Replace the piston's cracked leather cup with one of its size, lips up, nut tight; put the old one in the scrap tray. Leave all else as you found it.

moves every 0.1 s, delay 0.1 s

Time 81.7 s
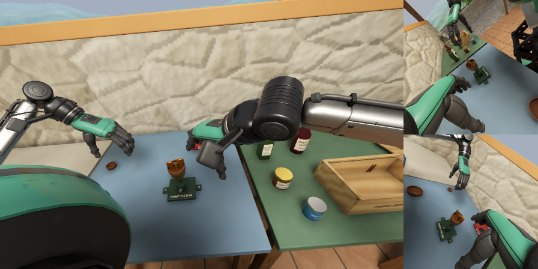C536 R496568310490599512434484573096t515488623i521605625m504606626r487607622l472603603e591529244 L423577332500600500400500497087t515504625i521403625m504402625r488402622l472402606e384565262

hold
hold
hold
hold
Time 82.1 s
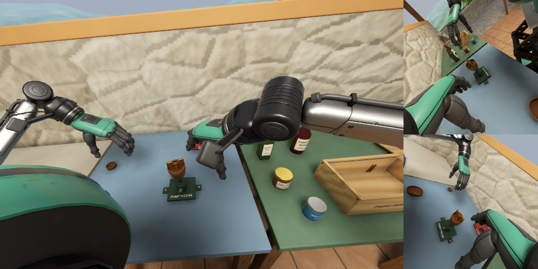C536 R496568310490599512434484573096t515488623i521605625m504606626r487607622l472604603e591529244 L423577332500600500400500497087t515504625i521403625m504402625r488402622l472402606e384565262

done
